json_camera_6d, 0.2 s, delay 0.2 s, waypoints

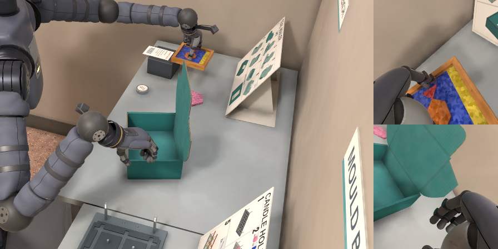R -139 91 1281, 3 72 70, 80 -43 41, 34, tips 15 22 124, 21 71 125, 4 71 126, -13 71 121, -27 74 109. L 27 -289 1905, -12 78 62, -31 56 -77, 87, tips 15 -4 127, 23 -106 124, 6 -106 125, -10 -41 66, -22 -39 60. Base. Camera 1838, 11 -78 -62
{"right": {"position": [-0.139, 0.091, 1.281], "rotation": [-0.593, -0.551, 0.587, 0.805, -0.429, 0.410], "gripper": 0.034, "thumb": [0.015, 0.022, 0.124], "index": [0.021, 0.071, 0.125], "middle": [0.004, 0.071, 0.126], "ring": [-0.013, 0.071, 0.121], "little": [-0.027, 0.074, 0.109]}, "left": {"position": [0.027, -0.289, 1.905], "rotation": [0.943, 0.283, -0.173, -0.309, 0.562, -0.767], "gripper": 0.087, "thumb": [0.015, -0.004, 0.127], "index": [0.023, -0.106, 0.124], "middle": [0.006, -0.106, 0.125], "ring": [-0.010, -0.041, 0.066], "little": [-0.022, -0.039, 0.060]}, "base": [0.000, 0.000, 0.000]}

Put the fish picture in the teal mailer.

{"right": {"position": [-0.144, 0.089, 1.280], "rotation": [-0.593, -0.548, 0.589, 0.804, -0.435, 0.405], "gripper": 0.034, "thumb": [0.015, 0.022, 0.124], "index": [0.021, 0.071, 0.126], "middle": [0.004, 0.071, 0.126], "ring": [-0.013, 0.071, 0.121], "little": [-0.027, 0.074, 0.109]}, "left": {"position": [0.022, -0.293, 1.901], "rotation": [0.944, 0.277, -0.177, -0.309, 0.565, -0.765], "gripper": 0.096, "thumb": [0.017, 0.043, 0.105], "index": [0.028, -0.124, 0.114], "middle": [0.002, -0.138, 0.112], "ring": [-0.010, -0.040, 0.066], "little": [-0.021, -0.038, 0.060]}, "base": [-0.078, 0.000, 0.002]}
